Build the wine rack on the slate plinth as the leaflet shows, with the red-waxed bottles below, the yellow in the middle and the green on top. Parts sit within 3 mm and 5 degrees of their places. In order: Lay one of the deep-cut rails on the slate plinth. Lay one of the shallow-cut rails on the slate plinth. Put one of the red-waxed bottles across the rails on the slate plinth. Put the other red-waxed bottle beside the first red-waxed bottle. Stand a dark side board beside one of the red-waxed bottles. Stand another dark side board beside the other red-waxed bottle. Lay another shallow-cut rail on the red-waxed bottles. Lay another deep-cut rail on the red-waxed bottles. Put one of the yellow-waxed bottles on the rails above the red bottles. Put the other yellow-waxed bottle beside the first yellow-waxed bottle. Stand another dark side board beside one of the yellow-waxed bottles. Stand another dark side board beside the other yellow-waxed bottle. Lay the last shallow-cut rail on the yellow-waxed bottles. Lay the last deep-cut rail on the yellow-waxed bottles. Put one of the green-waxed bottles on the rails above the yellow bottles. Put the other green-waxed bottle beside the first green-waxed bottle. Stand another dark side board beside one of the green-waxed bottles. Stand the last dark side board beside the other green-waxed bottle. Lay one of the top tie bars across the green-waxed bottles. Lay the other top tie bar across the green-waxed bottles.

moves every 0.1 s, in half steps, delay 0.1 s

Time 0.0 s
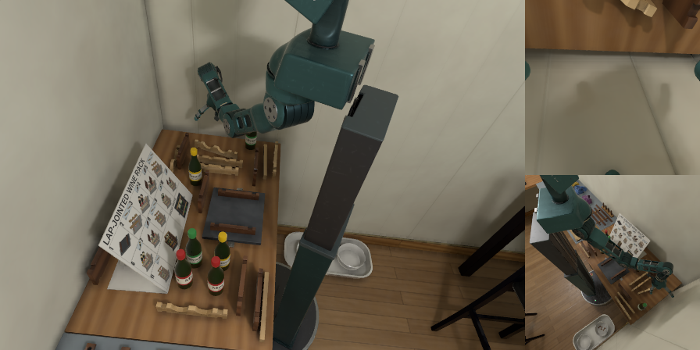C545 R467710552479588543414462535148t500416653i573542653m427542653e496667478

hold
Rt500506500i495497500m505497500
R500502500t500512500i490494500m510494500
Ri490494500m510494500
Rt500509500i491495500m509495500
Rt500506500i491495500m509495500
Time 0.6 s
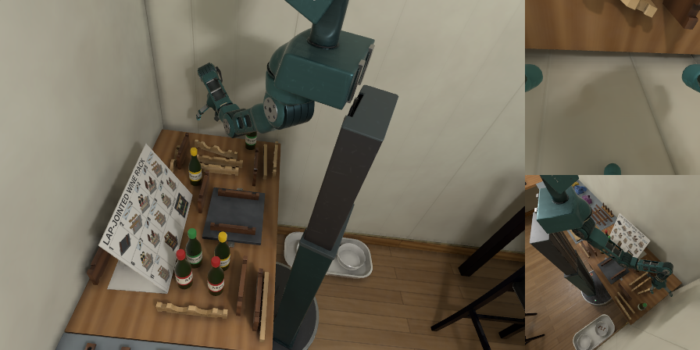C545 R467710552479588543414462535124t500429653i561535653m439535653e496668478

Rt500505500i491495500m509495500
Rt500505500i491495500m509495500
Rt500507500i491495500m509495500
Rt500508500i490495500m510495500
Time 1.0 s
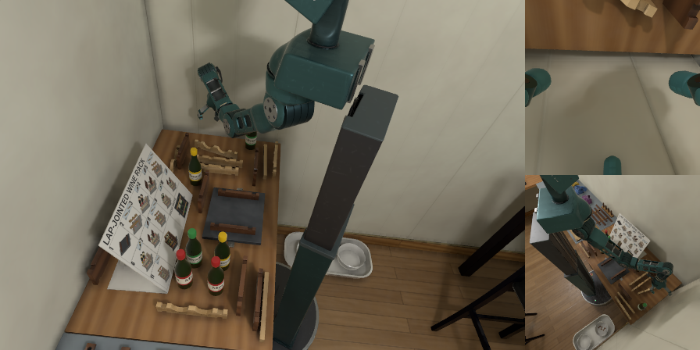C545 R467710552479588543414462535106t500435653i552530653m448530653e496668478

Rt500508500i490494500m510494500
Rt500508500i490494500m510494500
Rt500508500i490494500m510494500
Rt500508500i490494500m510494500
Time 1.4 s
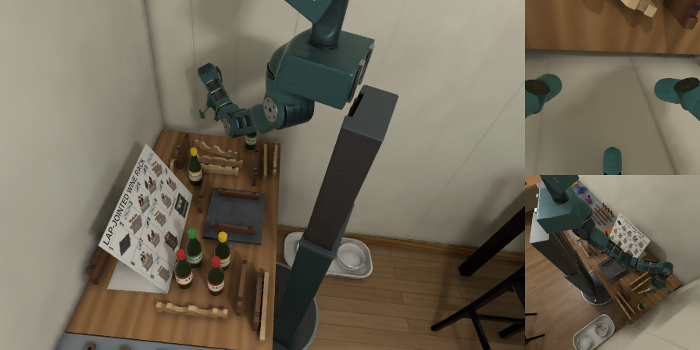C545 R467710552479588543414462535082t500445653i540523653m460523653e496668478

Rt500508500i489494500m511494500
Rt500511500i490494500m510494500
Rt500512500i495497500m505497500
Rt500512500i497498500m503498500
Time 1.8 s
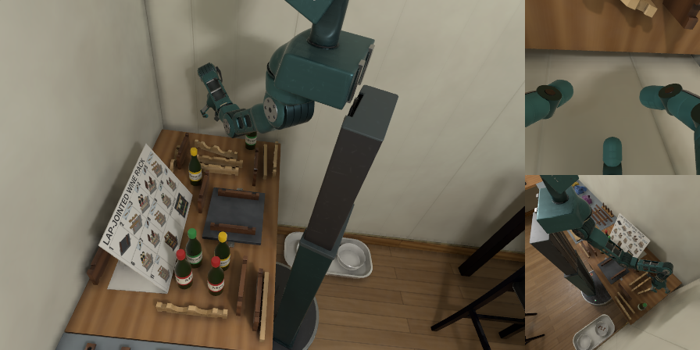C545 R467710552479588543414462535057t500457653i529517653m471517653e496668478

Rt500502499i497498499m503498499
Rt500509497i486492495m514492495
Rt500504500i499500500m501500500
hold
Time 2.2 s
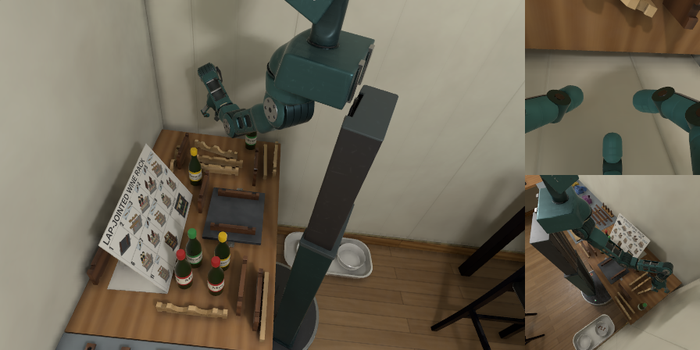C545 R467710552479588543414462535038t500467651i521512650m479512650e496668478

Rt500499501i505503502m495503502
Rt500501501i503502501m497502501
Rt500502500
Rt500502500
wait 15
R501498498501494498500
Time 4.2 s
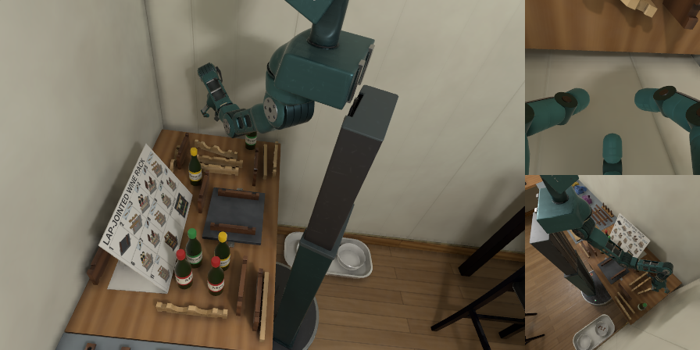C545 R467710552479588543414462535046t500468653i527516653m473516653e496668478

R500498496500486496500
R501500494499478493500
R503502490497472492500
R502502487496466489500
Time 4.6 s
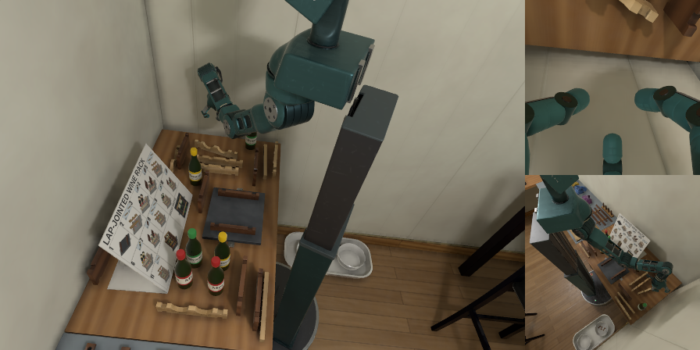C545 R467710551477589539408466522046t500468653i527516653m473516653e497669477

R503502486496460487500
R503502481495452484500
R504504479495446484500
R504504479496444482500
